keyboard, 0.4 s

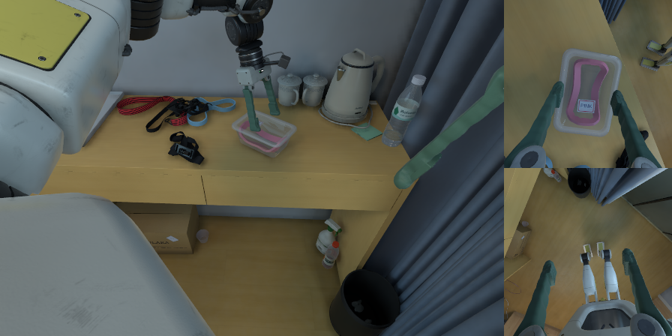R 203 186 134, 0 100 0, 67 0 -74, 124. L 39 442 672, 23 96 -17, -59 0 -81, 90. Camera 541, 0 69 72, 100 0 0

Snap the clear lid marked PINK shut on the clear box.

L> d1 f10 s1 i4 j4
